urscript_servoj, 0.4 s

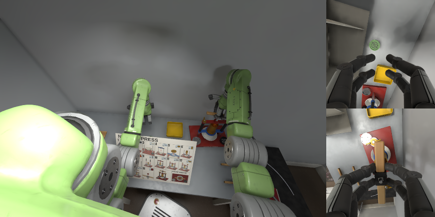R joints -16 42 30 39 124 142 125, 643 -40 270, 0 0 -100, 96 26 0, 12, tips 18 -14 146, 18 14 146, -18 17 146, -18 -17 146. L joints 20 -26 84 57 63 -151 -102, 442 328 229, 0 0 -100, 82 57 0, 21, tips 19 18 147, 18 -19 147, -18 -19 147, -18 18 147. Torso joints 813. Base. Head 28 50. Camera 102 38 855, 56 30 -77, 47 -88 0
servoj([-0.2746, 0.7254, 0.5150, 0.6793, 2.1716, 2.4762, 2.1805]) # right
rq_move(230) # right
set_thumb([0.018, -0.014, 0.146]) # right
set_index([0.018, 0.014, 0.146]) # right
set_middle([-0.018, 0.017, 0.146]) # right
set_ring([-0.018, -0.017, 0.146]) # right
servoj([0.3479, -0.4532, 1.4616, 0.9864, 1.1036, -2.6421, -1.7775]) # left
rq_move(213) # left
set_thumb([0.019, 0.018, 0.147]) # left
set_index([0.018, -0.019, 0.147]) # left
set_middle([-0.018, -0.019, 0.147]) # left
set_ring([-0.018, 0.018, 0.147]) # left
set_torso([0.813])
set_base([0.000, 0.000, 0.0000])
set_head([0.4876, 0.8755])

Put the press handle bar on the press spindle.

servoj([-0.2769, 0.7172, 0.5325, 0.6613, 2.1757, 2.4690, 2.0769]) # right
rq_move(255) # right
set_thumb([0.018, -0.001, 0.141]) # right
set_index([0.018, -0.005, 0.138]) # right
set_middle([-0.018, -0.004, 0.137]) # right
set_ring([-0.018, 0.001, 0.139]) # right
set_middle([-0.018, -0.020, 0.147]) # left
set_base([0.000, 0.000, -0.0002])
set_head([0.4855, 0.8746])
